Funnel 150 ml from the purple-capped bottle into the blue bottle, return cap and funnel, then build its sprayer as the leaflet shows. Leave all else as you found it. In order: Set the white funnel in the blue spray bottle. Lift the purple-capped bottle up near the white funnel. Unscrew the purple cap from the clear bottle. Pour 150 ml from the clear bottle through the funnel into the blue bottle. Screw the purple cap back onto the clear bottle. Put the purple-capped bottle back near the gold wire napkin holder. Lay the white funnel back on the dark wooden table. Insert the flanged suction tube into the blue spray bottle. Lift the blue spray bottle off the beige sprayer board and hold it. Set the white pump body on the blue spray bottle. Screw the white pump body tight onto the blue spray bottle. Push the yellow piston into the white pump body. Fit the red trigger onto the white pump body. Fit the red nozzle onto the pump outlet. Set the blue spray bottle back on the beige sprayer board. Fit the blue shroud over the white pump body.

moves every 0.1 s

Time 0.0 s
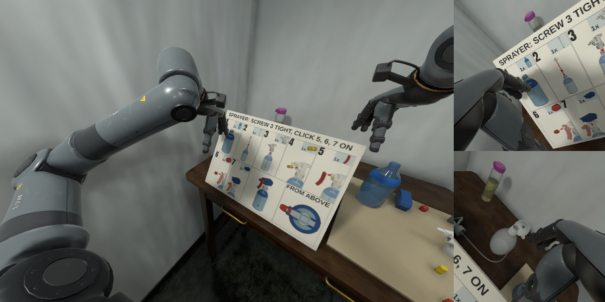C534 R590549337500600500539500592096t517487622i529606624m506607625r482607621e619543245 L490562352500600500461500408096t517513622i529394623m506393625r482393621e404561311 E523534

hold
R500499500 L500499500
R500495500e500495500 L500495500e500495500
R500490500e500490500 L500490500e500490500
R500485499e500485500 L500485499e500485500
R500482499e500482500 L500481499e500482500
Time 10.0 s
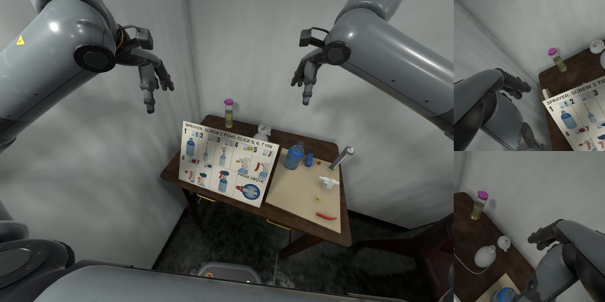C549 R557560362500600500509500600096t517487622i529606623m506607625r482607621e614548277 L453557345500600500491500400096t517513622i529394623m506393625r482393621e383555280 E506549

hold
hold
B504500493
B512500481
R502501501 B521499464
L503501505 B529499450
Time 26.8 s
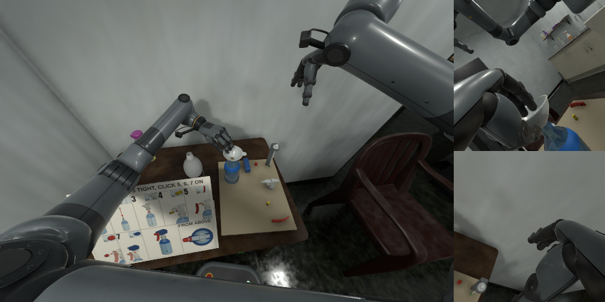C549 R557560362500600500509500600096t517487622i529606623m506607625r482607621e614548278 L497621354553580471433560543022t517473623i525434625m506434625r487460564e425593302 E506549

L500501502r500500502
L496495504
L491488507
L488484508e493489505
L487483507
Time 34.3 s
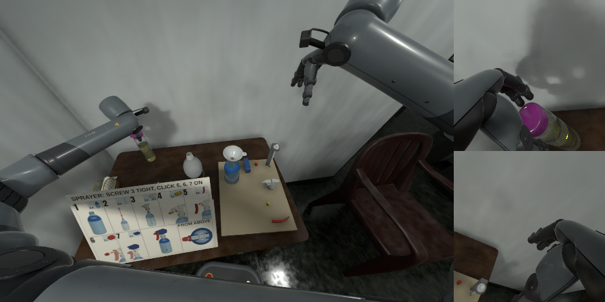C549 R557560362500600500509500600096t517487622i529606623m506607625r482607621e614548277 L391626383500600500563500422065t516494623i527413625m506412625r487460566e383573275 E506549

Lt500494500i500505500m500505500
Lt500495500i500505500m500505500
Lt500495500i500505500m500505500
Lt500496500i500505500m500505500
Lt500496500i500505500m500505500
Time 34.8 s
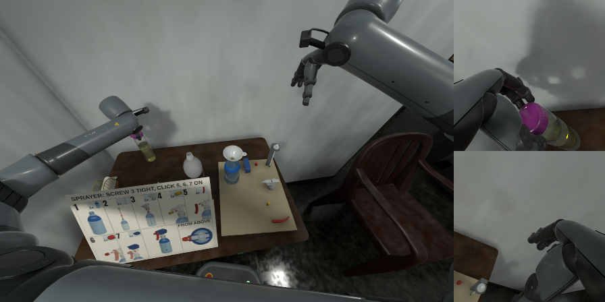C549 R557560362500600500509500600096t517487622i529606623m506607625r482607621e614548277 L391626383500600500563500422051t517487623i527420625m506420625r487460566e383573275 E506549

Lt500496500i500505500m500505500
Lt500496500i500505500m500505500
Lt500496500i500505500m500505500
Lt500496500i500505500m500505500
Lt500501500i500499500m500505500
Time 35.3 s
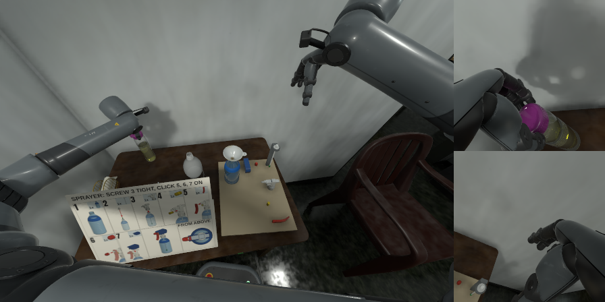C549 R557560362500600500509500600096t517487622i529606623m506607625r482607621e614548277 L391626383500600500563500422042t516484624i526425625m506426625r487460566e383573275 E506549

Lt501494499i500503499m500503499
Lt502481497i499508499m500507498r500500498
Lt503469492i499514497m500512495r500500497
Lt503469492i499515497m500514495
Lt502469491i499517496m500516494r500500497
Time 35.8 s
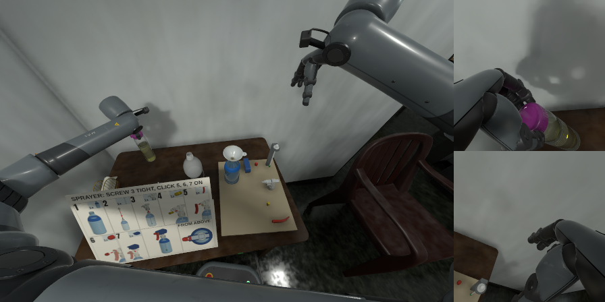C549 R557560362500600500509500600096t517487622i529606623m506607625r482607621e614548277 L391626383500600500563500422038t517481623i526426625m506427624r487460564e383573275 E506549

Lr500500497
hold
Lr500500497
R500499499 L500499500
R498494497500499503500 L500494500
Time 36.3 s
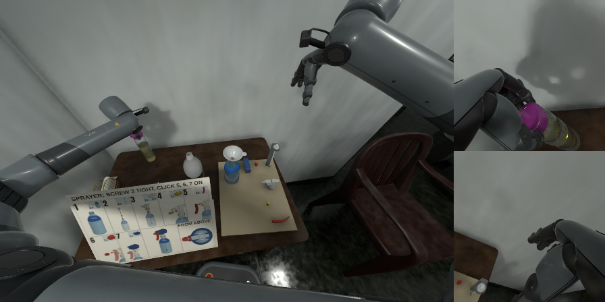C549 R557560362500600500509500600096t517487622i529606623m506607625r482607621e614548277 L391626383500600500563500422038t516481623i526426625m506427624r487460559e383573275 E506549

R496489495499499507500 L500486500t503469491r500499498
R496489493499499512500 L502470499501503500500
R497492492499498516500 L504456497500505500500
R499497491499498518500 L506446495500508500500m500516495r500499499
R499502490498498518500 L509443495500510500500e493473495
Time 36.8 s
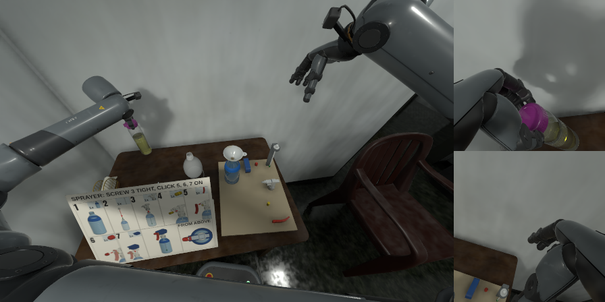C549 R554556358474596497505504600096t517487622i529606623m506607625r482607621e617550273 L393606382500600500556500417038t516481623i526426625m506427625r487458558e381566273 E506549

R499508490498498518500 L509443495500511501500
R499511491499498518500 L509443494500512500500
R499515491499499518500 L510443494500512500500
R499518490499499518500 L511443494500512500500
R500521490499499518500e510512473 L512444493500513500500
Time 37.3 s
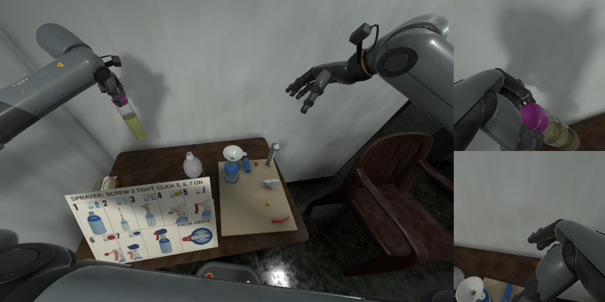C549 R552563353444583494500507600096t517487622i529606623m506607625r482607621e623557261 L399576379500600500536501407038t516481623i526426625m506427625r487458557e379554272 E506549

R500523490499499518500e508513473 L513445492500514500500e503483504
R499525490499500517500 L514445492499515500500e504484507
R499526490500500517500 L515445492500515499500e506486511
R499528489500499518500 L517447492500516499500e508488514
R498528489500499518500 L519447491500517500500
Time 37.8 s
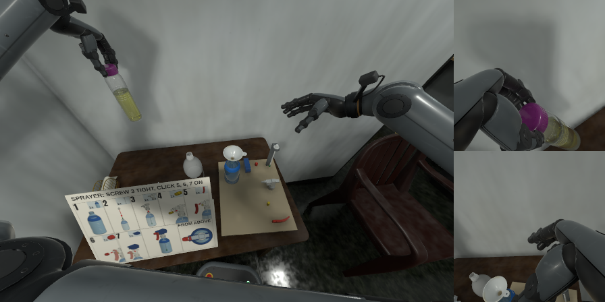C549 R551576347420560492496507600096t517487622i529606623m506607625r482607621e626566247 L407547375500600500508500400038t516481623i526426625m506427625r487458557e382546276 E506549

R498528489500500518500 L521448491500518500500
R498527489500500518500 L523451491500518500500
R497526489500499518500 L523455490500519500500
R496525489500499518500 L524459489500519500500
R495524489501500517500 L525464490500519500500
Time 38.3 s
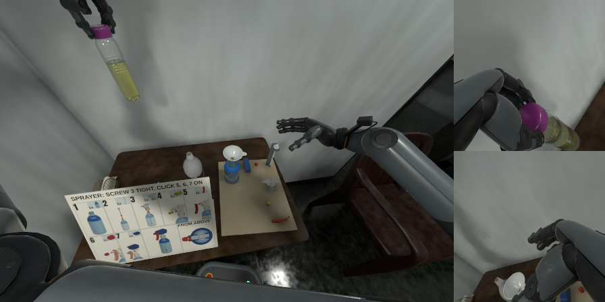C549 R548589342405531491493505600096t517487622i529606623m506607625r482607621e622585236 L419522370500600500473500404038t516481623i526426625m506427625r487458557e389539287 E506549

R493522488501500517500 L526468490500519500500t504469491r500499499
R492519488501500518500 L526472489500519500500e515484512
R492515488501500517500 L526476489500519500500e511481505
R492511489501500513500 L527479489500519500500e511482504
R492508490501500509500 L528483489500519500500e510484503
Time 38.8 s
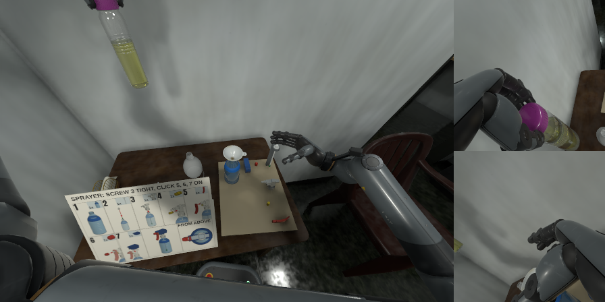C549 R544597336400503492492501600096t517487622i529606623m506607625r482607621e612603228 L434509365500600500441500419038t516481623i526426625m506427625r486457556e397530293 E506549

R495504494501499505500 L528487490500519499500e511489506
L529490490500519499500e510491505
R500500500500500500500 L529494490500518500500e508491503
L529497490500518500500e509494505
L530500489500519500500e511499508
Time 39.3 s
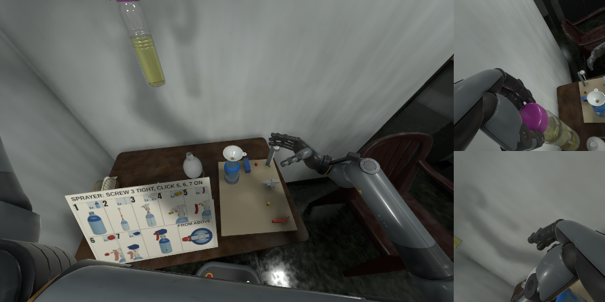C549 R543598335400500492492500600096t517487622i529606623m506607625r482607621e609605226 L449507359500600500417500445038t516481623i526426625m506427625r486457556e402525296 E506549

L530502489500519499500
L530505490500519499500
L530508490500519500500
L530511489500519500500
L530513489500519500500e507503506
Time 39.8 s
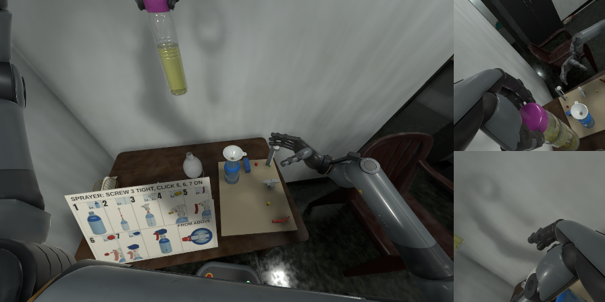C549 R543598335400500492492500600096t517487622i529606623m506607625r482607621e609605226 L466511354500600500402500478038t516481623i526426625m506427625r486457556e408528301 E506549

L530515489500519500500e505501503
L530516489500519499500e508504507
L530519490500519500500e511509509
L530521491500519500500
L530522491499519500500
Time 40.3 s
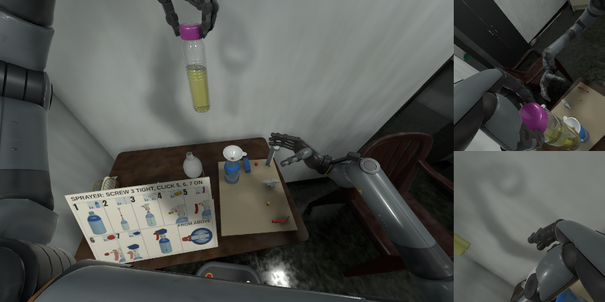C549 R543598335400500492492500600096t517487622i529606623m506607625r482607621e609605226 L482521349500600500401500514038t516481623i526426625m506427625r486457556e413530305 E506549

L530523490499519500500
L529525489500519500500
L529526489500519499500
L528527490500519499500
L528528491500519500500
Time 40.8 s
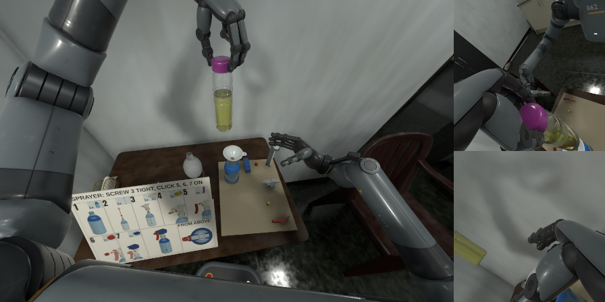C549 R543598335400500492492500600096t517487622i529606623m506607625r482607621e609605226 L498536343500600500412500548038t516481623i526426625m506427625r486457556e422538311 E506549

L528528491500519500500
L528529490500518500500e518510506
L527529490500518500500e516503504
L526529490500519500500e517502503
L525529491500519500500
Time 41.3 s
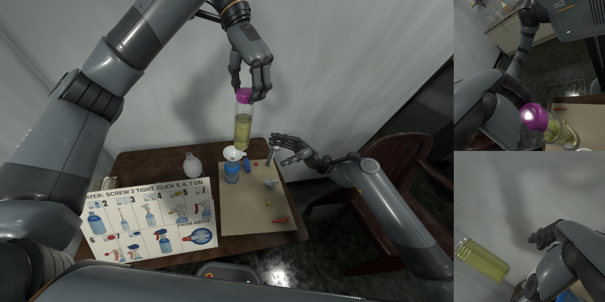C549 R543598335400500492492500600096t517487622i529606623m506607625r482607621e609605226 L513553338500600500435500576038t516481623i526426625m506427625r486457556e433542315 E506549

L524530491500519500500
L524530491500519500500e522505502
L523529491500519499500e522499502
L522528491501519499500e523500501
L521526491501518500500e525500500
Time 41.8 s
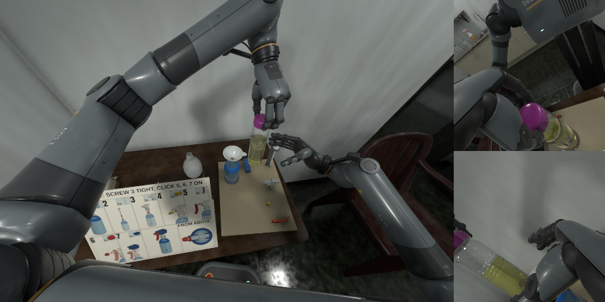C549 R543598335400500492492500600096t517487622i529606623m506607625r482607621e609605226 L525569334500600500466500594038t516481623i526426625m506427625r486457556e446545317 E506549

L517521493500514500500e520498499
L512515495500510500500
L505507497500506500500
L500502499
hold
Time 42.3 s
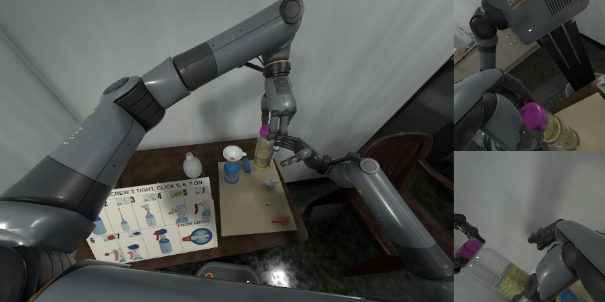C549 R543598335400500492492500600096t517487622i529606623m506607625r482607621e609605226 L529575332500600499478501598038t516481623i526426625m506427625r486457556e453546316 E506549

hold
hold
hold
hold
R493500500t500504501i500496501m500495500r500495500
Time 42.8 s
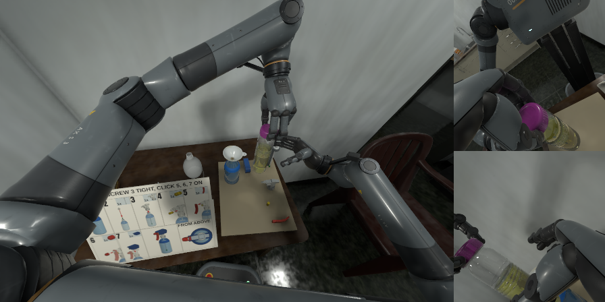C549 R543598335400500492492500600096t517487622i529606623m506607625r482607621e609605226 L529575332500600499478501598038t516481623i526426625m506427625r486457556e453546316 E506549

R485501500499500499500
R477501500498500499500i500496501m500495500r500495500
R473500500t500506501i499494500m500495500r500495500
R472500499t500508501m500495500r500495500
R472500498i500495500m500495500r500495500e505496509
